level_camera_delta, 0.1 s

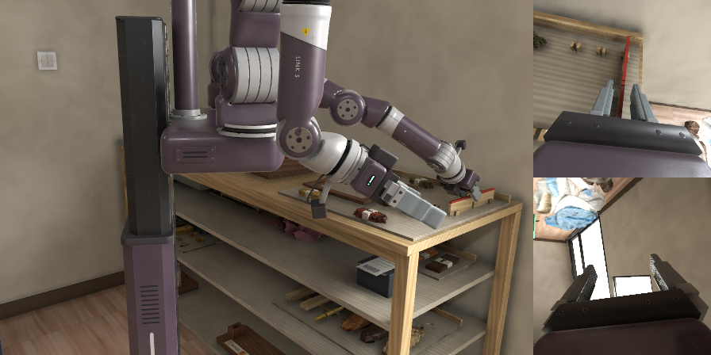R 241 223 695, 87 50 2, -3 2 100, 94. L 593 381 1315, 62 60 49, 62 1 -79, 32. Base. Camera 1277, 0 25 97, 100 -1 0

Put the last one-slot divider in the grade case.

R500500500 L501500500500500500501
